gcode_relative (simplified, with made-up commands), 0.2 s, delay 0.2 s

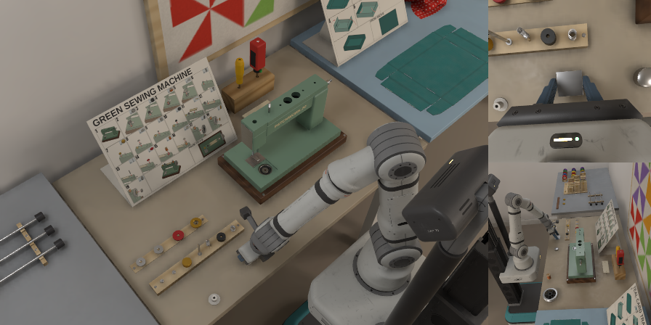R 334 265 804, 37 -1 -93, -1 -100 1, 51. Base. Camera -146 721 2079, 45 -41 -79, -67 -75 0

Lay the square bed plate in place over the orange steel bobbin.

G91 G1 X0.1 Y0.1 Z6.0 A0.0 B0.0 C0.0 S41.0
